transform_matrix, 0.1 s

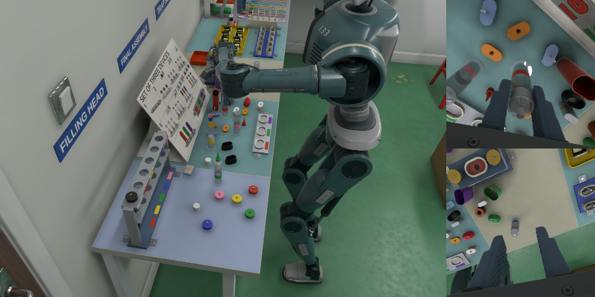R 420 -420 318, -1 0 -100, -18 -98 0, 37. L 431 -58 106, 0 1 -100, 42 -91 -1, 25. Base. Camera 246 1145 991, 11 -72 -69, -99 -16 0
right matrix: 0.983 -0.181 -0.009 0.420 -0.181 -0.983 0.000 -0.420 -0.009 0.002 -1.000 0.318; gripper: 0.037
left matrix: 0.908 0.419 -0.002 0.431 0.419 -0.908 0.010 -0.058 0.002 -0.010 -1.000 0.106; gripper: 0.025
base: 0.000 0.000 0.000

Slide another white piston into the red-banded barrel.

right matrix: 0.983 -0.182 -0.009 0.420 -0.182 -0.983 0.000 -0.420 -0.009 0.002 -1.000 0.317
left matrix: 0.908 0.419 -0.002 0.431 0.419 -0.908 0.009 -0.058 0.002 -0.009 -1.000 0.102; gripper: 0.015
